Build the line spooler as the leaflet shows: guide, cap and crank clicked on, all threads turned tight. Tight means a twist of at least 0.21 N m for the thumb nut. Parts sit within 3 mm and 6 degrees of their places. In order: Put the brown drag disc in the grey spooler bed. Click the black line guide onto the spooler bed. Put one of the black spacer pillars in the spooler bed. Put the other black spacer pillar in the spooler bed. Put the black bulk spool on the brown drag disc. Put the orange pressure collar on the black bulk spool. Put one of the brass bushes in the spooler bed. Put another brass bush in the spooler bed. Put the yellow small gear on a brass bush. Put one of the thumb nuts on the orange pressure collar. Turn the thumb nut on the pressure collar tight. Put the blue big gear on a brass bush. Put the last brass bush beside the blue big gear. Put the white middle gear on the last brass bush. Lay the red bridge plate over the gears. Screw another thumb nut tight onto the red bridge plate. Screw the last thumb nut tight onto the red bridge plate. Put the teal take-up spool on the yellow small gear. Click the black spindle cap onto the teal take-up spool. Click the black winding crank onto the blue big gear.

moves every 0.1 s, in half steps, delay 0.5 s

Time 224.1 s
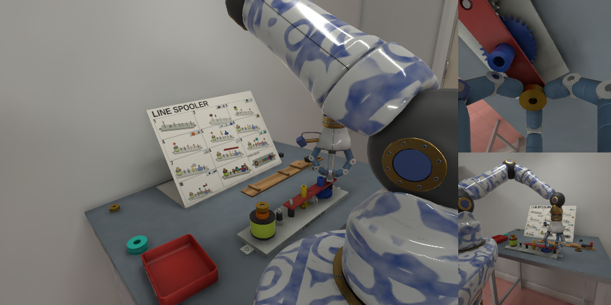C520 R565583412499600500532500595025t500478632i517510632m483509633e512477369

R500500500500482500500t500506498i494496496m507496496e503500499
R500500500500544500500t500508495i490494492m511494493
R500500500500588500500t500507496i491495494m509495494
R500500500500608500500e464528507
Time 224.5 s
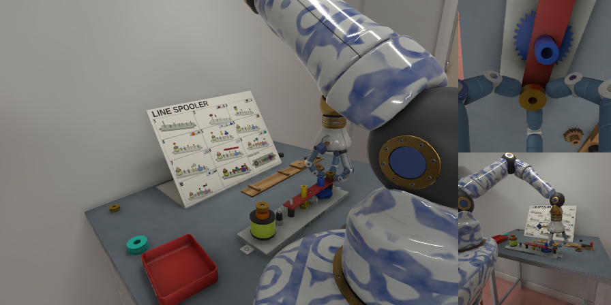C520 R565584412500600500453500588028t500476632i518511632m482510632e518471368

R498500499497614501500
R497500501497614501500i493496496m506495496
R497500501500606500500t500504498i495497497m505496497e469530506
R497498501500568500500t500501499i498499499m502499499
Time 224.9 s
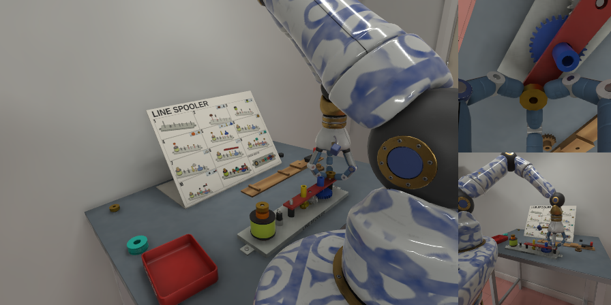C520 R565584412500600500433500574023t500479632i517510632m484509632e520470367

R497498501500520500500t500499500i501500500m501500500
R497500501500458500500t500499500i502501500m500501500
R498500499502412501500t500499500e522476494
R497500501502390501500
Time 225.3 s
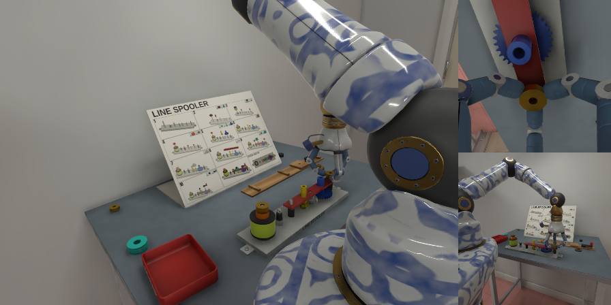C520 R566584412499600499515501599022t500479632i516509631m485509631e513475369

R500500500500382500500
R502498501501384498500m501500499e533472494
R500498500503394499500t500501500i499499501m499500500
R500498500500432500500t500503499i498499500m502498499
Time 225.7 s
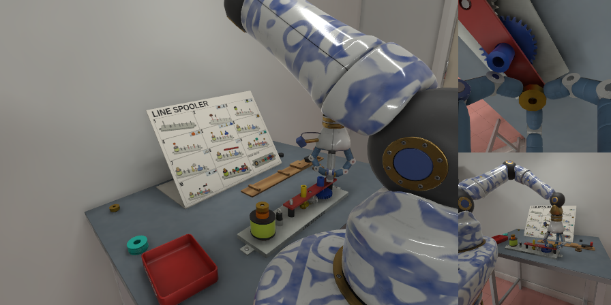C520 R565583412500600500532500595025t500478632i517510631m483509632e512477369

R500500500500484500500t500507497i494496497m507496496
R499500502500544500500t500508496i491495494m510494494e482514504
R500500500500588500500t500506497i493496495m507496496
R500500500498608499500
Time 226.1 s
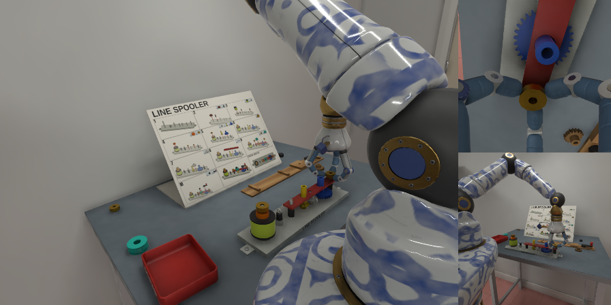C520 R565584412499600500462500592027t500477632i518510631m483510632e518471368

R498500499497614501500t500506497i493496496e464530507
R497500501499614502500t500507497i492496496m507495496
R497500501500606500500t500505498i494497497m506496497
R497500501500568500500t500502499i498499499m502499499
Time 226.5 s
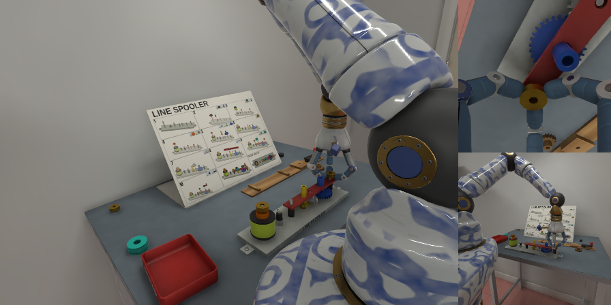C520 R565584412499600500439500579022t500479632i517509631m485509631e520470367

R497500501500520500500t500499500i501500500m501500500e490508501
R497500501500458500500t500498500i502501500m500501500
R497500501500410500500
R499500502502388501500m501501499e529472493
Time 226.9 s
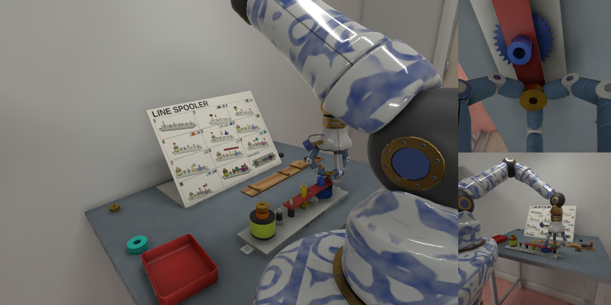C520 R566584412499600500515501599022t500479632i516509631m485509631e513476369

R500500500502384501500
R500498500501384498500
R500498500501392498500t500500499e530474492
R500498500500432500500
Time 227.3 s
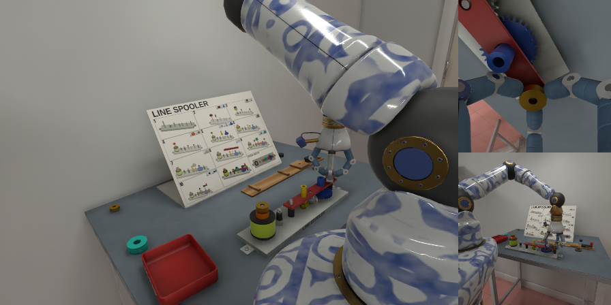C520 R565584412500600500532500595025t500478632i517510632m483510632e512477369

R500500500500474500500t500501499
hold
hold
Rt500500501i499499501m500499501
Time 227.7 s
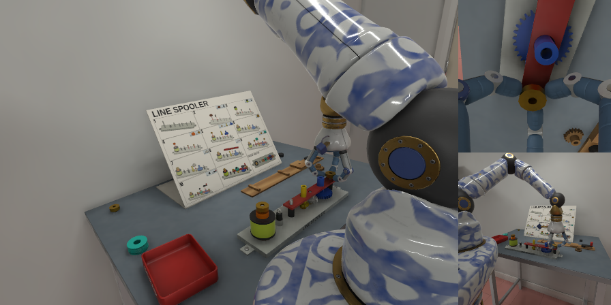C520 R565584412499600500462500593026t500477632i518510631m483511632e518471368

R500500500500510500500t500502500i498499500m501498500
R500500500500548500500t500505498i495497497m505496497
R500500500500588500500t500504499m504497498e471522507
R500500500499608502500t500504499
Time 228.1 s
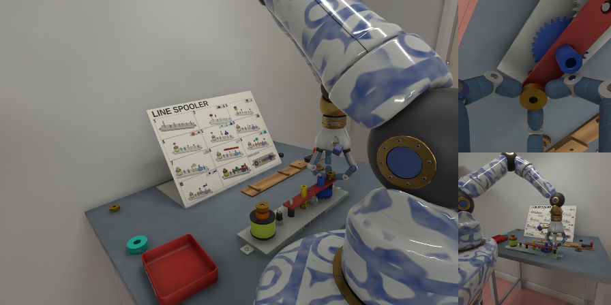C520 R565584412500600500428500569026t500477631i518511631m483511631e521469367

R498500499499612502500t500504498i495498497m504497497
R498500499497614501500t500505497i494497497m506497496e465532505
R498500499498606499500t500504498i495497497m505497497
R497500501500568500500t500501500i499499499m502499499
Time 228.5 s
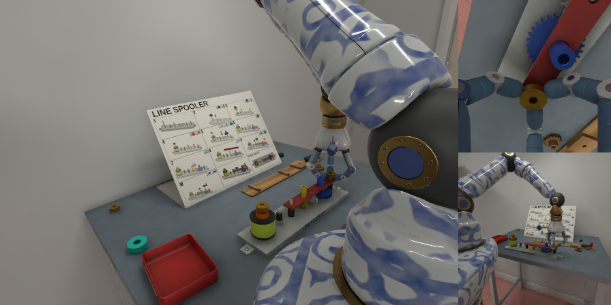C520 R565584412500600500446500584023t500478632i517510631m484509631e520470367

R497498501500520500500t500499500i501500500m499500500
R497498501500458500500t500498500i502501500
R497500501500410500500e519478495
R500500500502388501500
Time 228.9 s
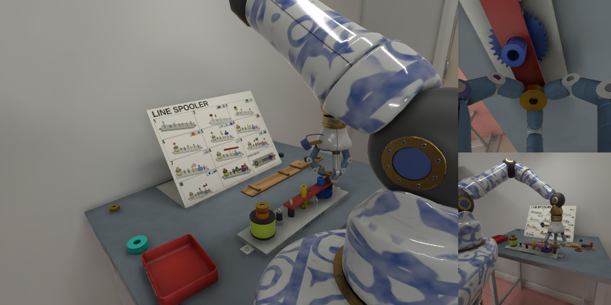C520 R565584412499600500514500599023t500479631i516510631m484510631e513476369

R500500500502384501500e529472493
R500498500503384499500
R500498500501394498500t500503501i499500502m499501501
R500498500500434500500t500503500i499499501m502499500
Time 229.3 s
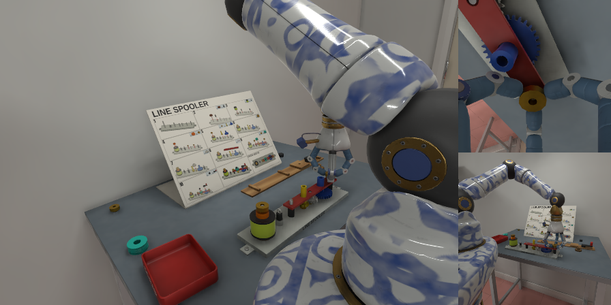C520 R565584412500600500523500597026t500477632i517510631m481510632e512477369

R500500500500482500500t500506498i495497497m506497497
R499500502500542500500t500507496i491495494m510495494e482514504
R500500500498588499500i492495495m508495495
R500500500498610499500i493496497m506495497
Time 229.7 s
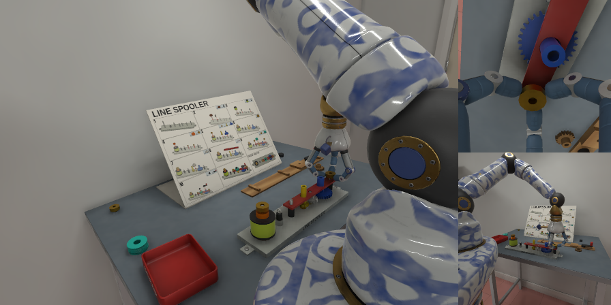C520 R565584412499600500444499583027t500477632i518510631m482510632e518471368

R500500500500614500500t500507497i493497496m507495496e466530508
R497500501499614502500i492496496
R497500501499606502500t500506497i494497496m506496496
R497500501500568500500t500502499i498499499m502498499
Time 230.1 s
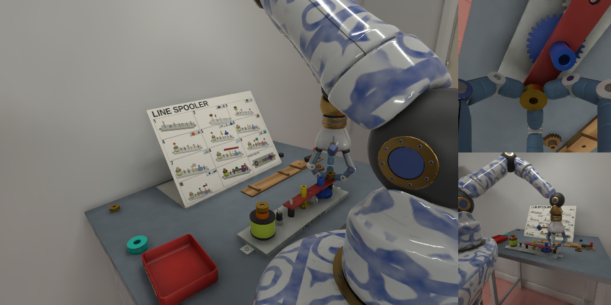C520 R565584412499600500445500584022t500479632i516509631m485510631e520470367

R497500501500520500500t500499500i501500500m501500500
R497500501500458500500t500498500i502500500m500501500e505494498
R498500499500410500500i502500500m500501500
R498500499500388500500m500501499
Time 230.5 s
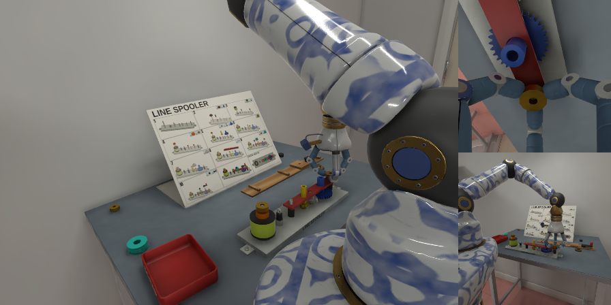C520 R565584412499600500524501597022t500480632i516509631m484509632e513476369

R500500500500382500500m501500499e532470493
R502498501503384499500
R500498500503394499500t500501500i499500501m499500501e529476493
R502498501500432500500t500504499i497499499m503498499
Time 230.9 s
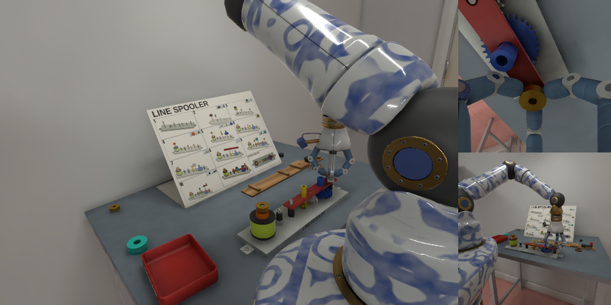C520 R565584412499600500524500597026t500478633i517510631m482510632e511477369

R500500500498482499500t500507497i492496496m507496496
R499500502500542500500t500508496i491495494m509495494
R499500502500588500500t500508496i491494494m509495495
R500500500500610500500i491495494m508495495e467528506
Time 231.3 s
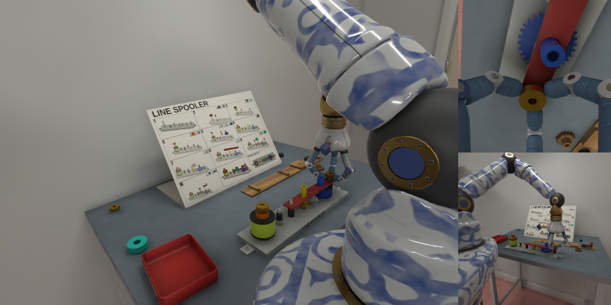C520 R565584412499600500444500583027t500477632i518510632m482511632e518471368

R500500500500614500500i491496495m507495496
R498500499497614501500t500507496i492497495m506495496
R497500501497606501500t500505497i494498497m504497497e471530507
R497500501500568500500t500501499i498499499m502499499
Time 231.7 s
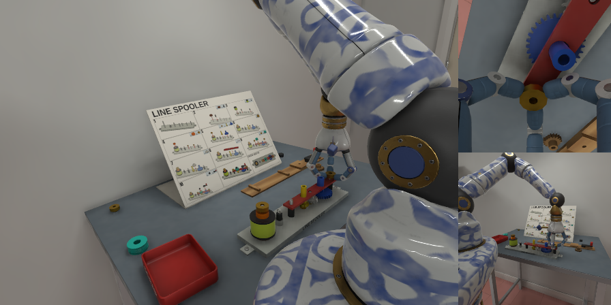C520 R565584412500600500445500584022t500479632i516509631m484510631e519470367

R497498501502520501500t500499500i501499500m501500500
R500498500500460500500t500498500i502500500m500500499
R500500500500410500500i502500500m500500499e518480496
R498500499500388500500
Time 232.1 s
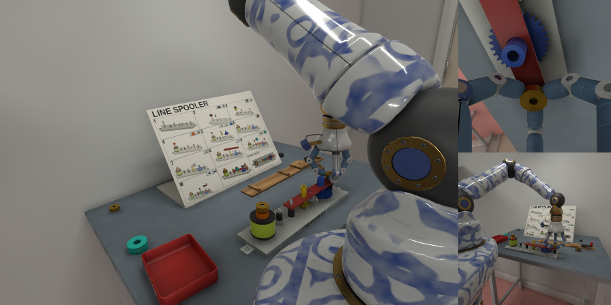C520 R565584412499600499524501597022t500480632i516509631m484510631e513476369

R500500500503386499500
R500498500503386499500e533470491
R500498500500392500500
R499498502500432500500
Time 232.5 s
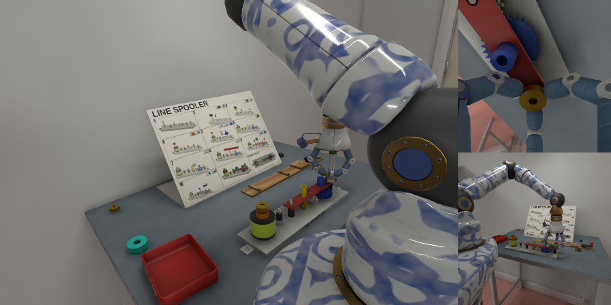C520 R565584412499600500533500595025t500478632i517509632m482510632e511477369

R502500501500474500500
R500500500
hold
Rt500501500i501501501m500499502
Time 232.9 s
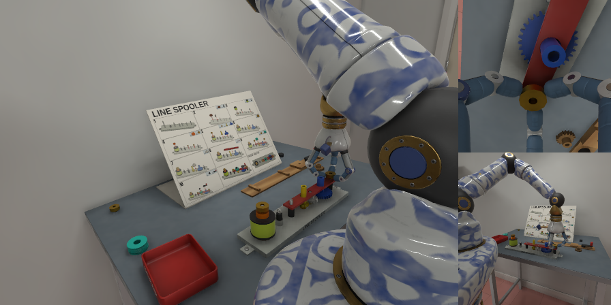C520 R565584411500600500444500583026t500477632i518509631m482511631e518471368

R500500500500502500500t500503500i498500500m500499501
R500500500500510500500t500505498i495498498m503498498
R500500500500546500500m504498497
R497500501500588500500t500505498i495497498m504498498e469524506
